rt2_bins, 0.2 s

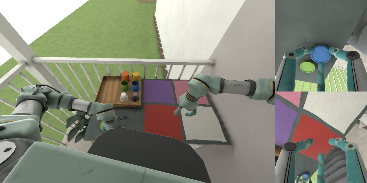R 430 -181 150, 0 0 -100, -99 -15 0, 49, tips 0 -33 147, 28 16 146, -28 17 146. L 289 210 31, 0 0 -100, -54 -84 0, 51, tips 0 33 146, 29 -17 146, -30 -17 146. Base. Head 12 52. Camera 97 15 704, 61 12 -79, 20 -98 0

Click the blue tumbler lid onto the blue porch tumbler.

0 128 128 128 128 128 128 165 128 128 128 128 128 128 128 128 128 129 128 129 128 128 128 190 128 128 128 128 128 128 129 127 128 128 128 128 128 128
